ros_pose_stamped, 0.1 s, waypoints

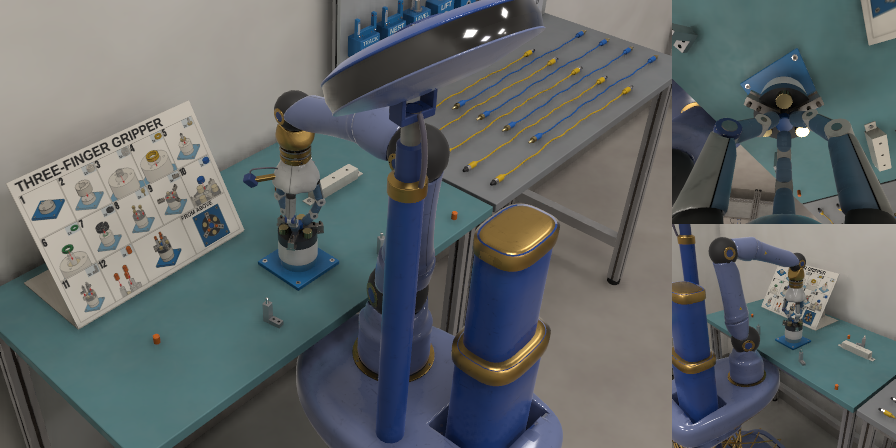R 326 -5 114, 0 0 -100, 50 -86 0, 16, tips 0 -15 146, 14 8 146, -14 9 146. Base. Camera -679 967 1170, 54 -58 -61, -73 -68 1
pose: {position: {x: 0.3260, y: -0.0045, z: 0.1136}, orientation: {x: 0.966, y: 0.260, z: 0.001, w: 0.002}}
gripper: {position: 0.0159}
thumb: {thumb_x: 0.0000, thumb_y: -0.0150, thumb_z: 0.1458}
index: {index_x: 0.0137, index_y: 0.0083, index_z: 0.1461}
middle: {middle_x: -0.0145, middle_y: 0.0085, middle_z: 0.1458}
base: {forward: 0.0000, left: 0.0000, turn_left: 0.000}

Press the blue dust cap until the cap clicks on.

pose: {position: {x: 0.3260, y: -0.0045, z: 0.1160}, orientation: {x: 0.966, y: 0.260, z: 0.001, w: 0.002}}
gripper: {position: 0.0000}
thumb: {thumb_x: 0.0000, thumb_y: -0.0091, thumb_z: 0.1439}
index: {index_x: 0.0057, index_y: 0.0038, index_z: 0.1424}
middle: {middle_x: -0.0075, middle_y: 0.0042, middle_z: 0.1424}
base: {forward: -0.0001, left: 0.0001, turn_left: 0.000}
